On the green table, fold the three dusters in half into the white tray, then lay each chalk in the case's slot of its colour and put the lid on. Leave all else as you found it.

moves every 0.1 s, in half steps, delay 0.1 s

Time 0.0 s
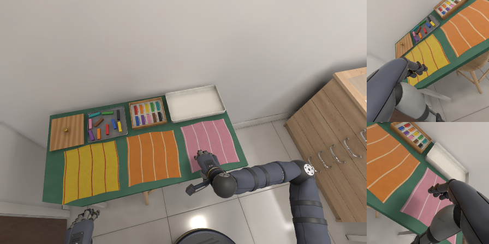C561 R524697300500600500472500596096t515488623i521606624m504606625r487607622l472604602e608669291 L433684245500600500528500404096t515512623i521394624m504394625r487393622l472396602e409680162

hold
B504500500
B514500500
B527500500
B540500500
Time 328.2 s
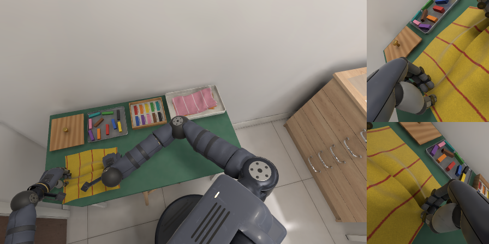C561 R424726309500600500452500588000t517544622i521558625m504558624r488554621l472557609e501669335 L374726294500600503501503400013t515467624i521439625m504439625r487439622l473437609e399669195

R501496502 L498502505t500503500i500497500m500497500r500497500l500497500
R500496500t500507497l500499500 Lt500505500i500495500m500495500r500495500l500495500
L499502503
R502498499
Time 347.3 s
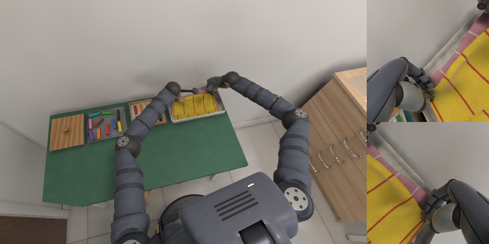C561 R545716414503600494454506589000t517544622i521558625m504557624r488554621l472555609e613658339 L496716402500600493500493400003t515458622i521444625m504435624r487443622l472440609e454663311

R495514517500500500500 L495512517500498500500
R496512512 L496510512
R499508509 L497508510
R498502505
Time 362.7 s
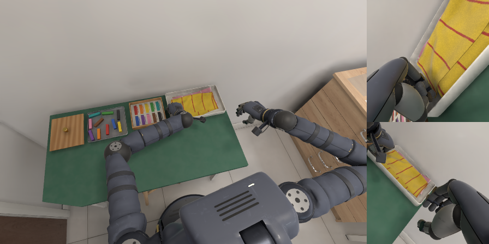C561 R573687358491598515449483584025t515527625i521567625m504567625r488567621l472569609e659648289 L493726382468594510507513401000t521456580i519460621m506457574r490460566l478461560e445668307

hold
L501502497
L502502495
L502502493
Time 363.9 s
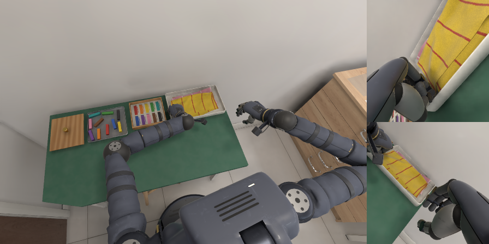C561 R573687358491598515449482584025t515527625i521567625m504567625r488567621l472569609e659648289 L494726380469594511507513401000t521456580i518456623m506457574r490460566l478461560e444667307

hold
Li500502499
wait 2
L500496500i500503499
L500486500
L498470501i500501500
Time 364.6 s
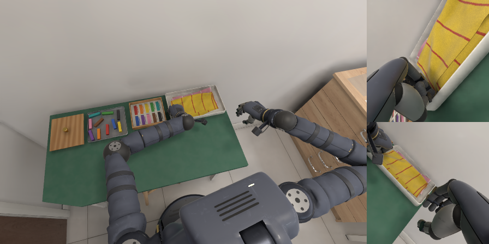C561 R573687358491598515449483584025t515527625i521567625m504567625r488567621l472569609e659648289 L495726379469594510507513401000t521455580i518457623m506457574r490460566l478461560e444667307

L494458500i499496502
L480456498499508498500i499495502
L462458494498518494500
L445460489497526491500e420472464
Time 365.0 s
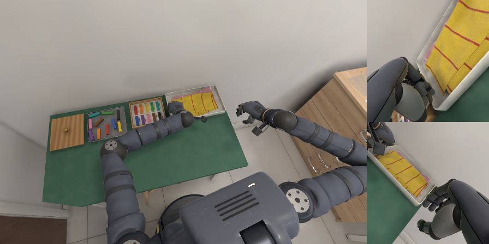C561 R573687358491598515449483584025t515527625i521567625m504567625r488567621l472569609e659648289 L493718379469594511504513401000t521456580i517454624m506457574r490460566l478461560e440664306

L434460487497532491500e409468451
L430460486496534489500e410472442
L429460484496532489500e416476436
L429460484496532489500e427476436
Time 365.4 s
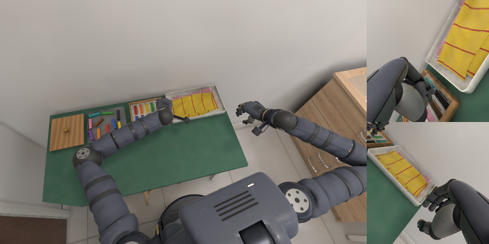C561 R572687358491598515449483584025t515527625i521567625m504567625r488567621l472569609e659648289 L480709377479597514482511402000t521456580i517452624m506457574r490460566l478461560e422657296

L427460485494534489500e438476439
L425468486495534491500e448478442
L420474488494534494500
L416482489492534496500
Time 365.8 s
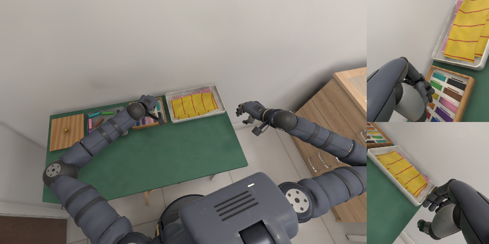C561 R573687358491598515449483584025t515527625i521567625m504567625r488567621l472569609e659648289 L464701374490598515459510409000t521456580i517452624m506457574r490460566l478461560e407652283

L415484492496534499500
L414490490494534502500
L413490488492534501500
L416490489492534501500
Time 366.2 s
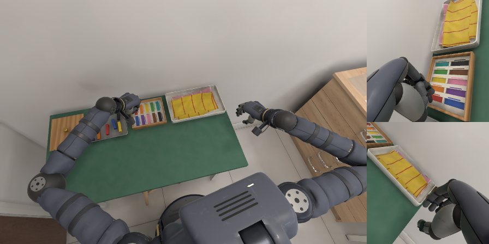C561 R572687358491598515449483584025t515527625i521567625m504567625r488567621l472569609e659648289 L445697371494599513437506422000t521456580i517452624m506457574r490460566l478461560e402652274

L416490489494534502500
L420492490494534502500
L427492491494530502500e512492521
L440492493496524501500
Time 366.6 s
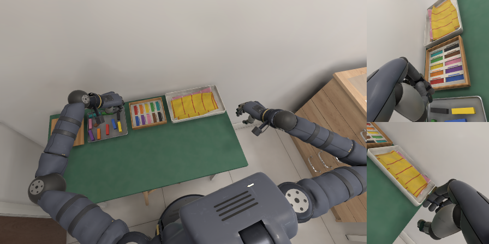C561 R572687358491598515449482584025t515527625i521567625m504567625r488567621l472569609e659648289 L427695369496600509420503441000t521456580i517452624m506457574r490460566l478461560e402654274

L453494493496520501500
L465498495496514501500
L476496498498510501500
L487496498
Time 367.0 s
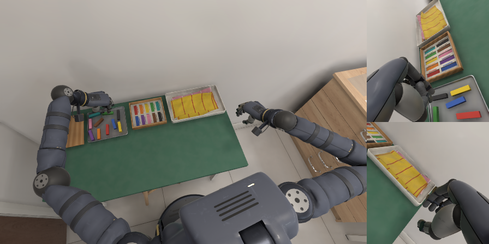C561 R572687358491598515449483584025t515527625i521567625m504567625r488567621l472569609e659648289 L416694367497600507411501454000t521456580i517452624m506457574r490460566l478461560e405652279

hold
hold
hold
hold
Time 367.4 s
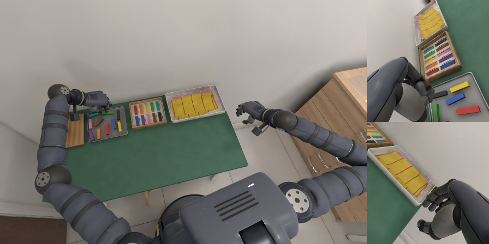C561 R573687358491598515449483584025t515527625i521567625m504567625r488567621l472569609e659648289 L414694367497600507410501456000t521456580i517452624m506457574r490460566l478461560e405652280

L499500498 B500500499
R502500499 L497500497 B500500497
R504500499 L496500495 B500500495
R506500498 L496500495 B500500494
R508500497500502500500 L494500494500498500500 B500500493
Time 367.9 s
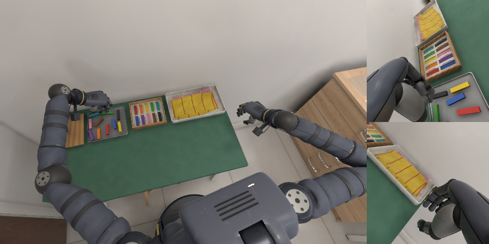C561 R574687358491598515450483585025t515527625i521567625m504567625r488567621l472569609e659648288 L414694367497600507410500456000t521456580i517452624m506457574r490460566l478461560e405652280

R508500497 L489500491 B501500491
R505500496 L487500488500498500500 B501500489
R506500498 L485500486500496500500 B500500488
R506500498500502500500 L481500483500496500500 B500500487
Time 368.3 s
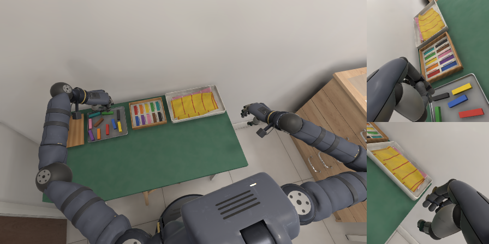C561 R578687356492598515453483587025t515527625i521567625m504567625r488567621l472569609e661648283 L416694369497600507410500457000t521456580i517452624m506457574r490460566l478461560e405652281

R503498497 L478500478500496500500 B501500486
R503498497 L478500478500496500500 B501500485
R504500501 L475500477498494501500 B501500484
R506500498 L474500475498494501500 B501500483
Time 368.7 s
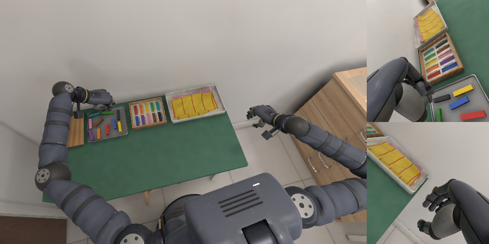C561 R585687354493598516458483589025t515527625i521567625m504567625r488567621l472569609e664648276 L417694370497600507409500458000t521456580i517452624m506457574r490460566l478461560e404653282

R505500496500502500500 L469500473500494500500e481492469 B501500482
R503500497 L469500471500494500500e480494467 B500500480
R504500499 L467498471500492500500 B500500479
R506500498 L466500469500492500500 B501500479
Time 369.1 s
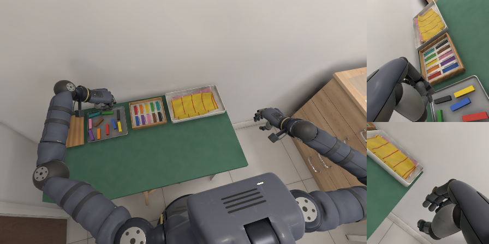C561 R592687350494598516463483591025t515527625i521567625m504567625r488567621l472569609e666648268 L418694370497600506409500459000t521456580i517452624m506457574r490460566l478461560e402652283

L463500466500492500500 B501500479
R502500499500502500500 L460500465500492500500 B501500478
L460500463500492500500 B501500477
R503498497 L460500463500492500500 B501500476
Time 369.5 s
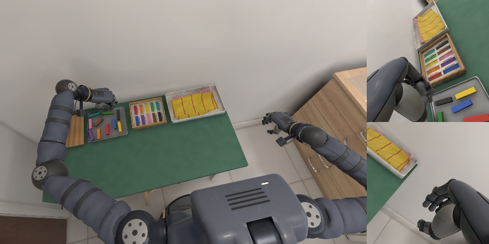C561 R601687346495598517470483594025t515527625i521567625m504567625r488567621l472569609e668648258 L419694371497600507409500459000t521456580i517452624m506457574r490460566l478461560e401652284

L458500464500492500500 B501500476
R502500499 L457500462500490500500 B501500476
L455500461500490500500 B501500476
L456498460499492498500 B501500476
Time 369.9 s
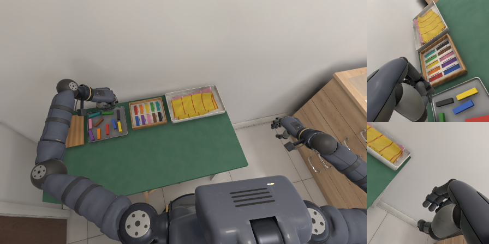C561 R610687341496598517477482596025t515527625i521567625m504567625r488567621l472569609e670648248 L420694372497600507408500460000t521456580i517452624m506457574r490460566l478461560e400652284

L456498460499492498500 B501500476
L455500461498490501500 B501500476
L455500461498490501500 B501500476
L457500462500490500500 B501500476
